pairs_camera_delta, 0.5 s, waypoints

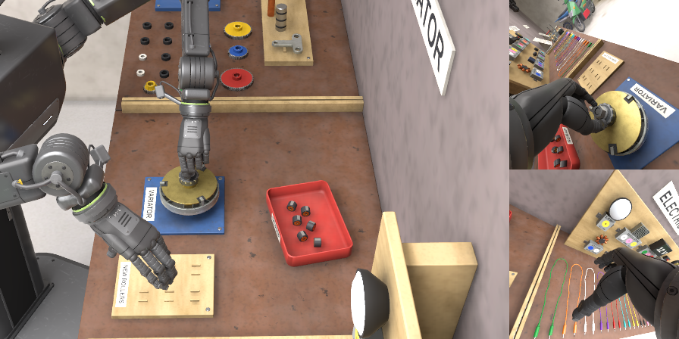R -168 138 1133, -2 71 70, 92 28 -27, 81, tips 13 -10 103, 18 89 104, 3 90 105, -11 90 102, -24 88 86. L -137 -2 1602, 0 70 71, 6 -71 70, 16, tips 13 -19 105, 13 -60 106, 5 -37 61, -9 -34 54, -19 -33 48. Base. Camera 1235, 1 -71 -70

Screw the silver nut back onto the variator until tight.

R: position x=+0 y=+0 z=+0 | L: position x=-2 y=-1 z=-2 rotation rx=-0.3 ry=-43.3 rz=-42.6 grip=+1 thumb thumb_x=+1 thumb_y=-1 thumb_z=+0 index index_x=+0 index_y=+0 index_z=+0 middle middle_x=+0 middle_y=+0 middle_z=+0 ring ring_x=+0 ring_y=+0 ring_z=+1 little little_x=+1 little_y=+0 little_z=+1 | base forward=+0 left=+0 turn_left=+0.0
